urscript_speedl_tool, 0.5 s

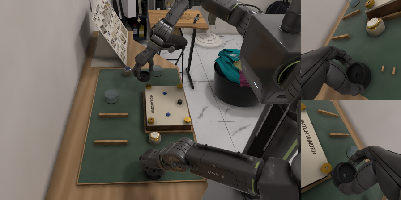R -10 611 858, -1 100 1, -83 -1 -55, 48, tips 12 9 105, 20 69 106, 5 70 105, -9 35 49, -18 35 44. L 31 687 429, 0 100 0, 80 0 -60, 48, tips 13 -7 105, 20 -68 105, 5 -67 105, -8 -35 48, -18 -35 43. Base. Camera 1539, 2 67 75, 100 -3 0

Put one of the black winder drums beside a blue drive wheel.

speedl(in_tool([0.167, -0.054, 0.024, 0.00, 0.00, -0.23]), a=5) # right
rq_move(150) # right
set_thumb([0.000, 0.000, 0.000]) # right
set_index([0.000, 0.000, 0.000]) # right
set_middle([0.000, 0.000, 0.000]) # right
set_ring([0.000, 0.000, 0.000]) # right
set_little([0.000, 0.000, 0.000]) # right
speedl(in_tool([0.000, 0.001, 0.000, 0.00, 0.00, 0.00]), a=5) # left
rq_move(151) # left
set_thumb([0.000, 0.000, 0.000]) # left
set_index([0.000, 0.000, 0.000]) # left
set_middle([0.000, 0.000, 0.000]) # left
set_ring([0.000, 0.000, 0.000]) # left
set_little([0.000, 0.000, 0.000]) # left
set_base([0.000, 0.000, 0.000])
